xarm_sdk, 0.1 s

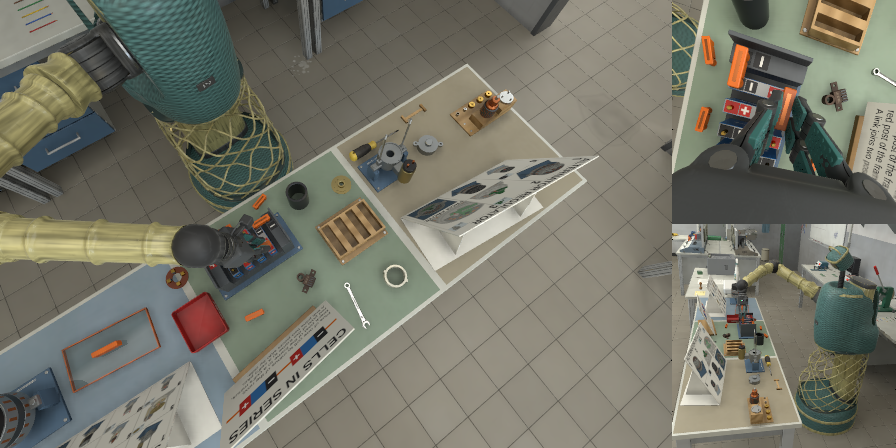R 724 -181 137, 2 34 -94, 100 -8 0, 15. Base. Camera 1000 -151 960, -23 20 -95, 64 77 1
arm.set_servo_cartesian([724.3, -181.1, 137.3, -179.7, -20.0, 85.4])
arm.set_gripper_position(115)
base.move(0.0, 0.0, 0.0)

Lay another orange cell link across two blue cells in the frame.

arm.set_servo_cartesian([724.5, -181.6, 136.0, -180.1, -20.5, 85.5])
arm.set_gripper_position(0)
